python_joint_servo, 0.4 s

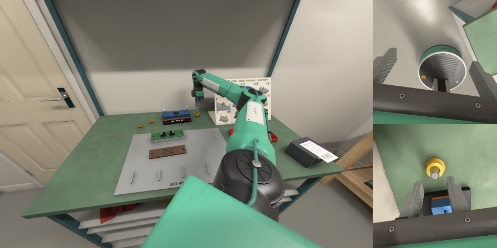R joints 94 85 -88 64 -92 96 -67, 459 -804 90, 0 0 -100, -70 71 0, 35. L joints 127 27 -113 69 122 -98 37, 670 209 326, 0 0 -100, 0 -100 0, 110. Torso joints 562. Base. Head -58 36. Camera 101 -77 509, 43 -69 -59, -85 -53 0
right.servo_j([1.641, 1.492, -1.537, 1.113, -1.612, 1.668, -1.161])
right.gripper.move(0.035)
left.servo_j([2.219, 0.477, -1.978, 1.205, 2.127, -1.705, 0.649])
left.gripper.move(0.110)
torso.move(0.562)
base.move(0.000, 0.000, 0.000)
head.move(-1.013, 0.623)

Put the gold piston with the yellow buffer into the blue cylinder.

right.servo_j([1.573, 1.503, -1.563, 1.124, -1.575, 1.581, -1.159])
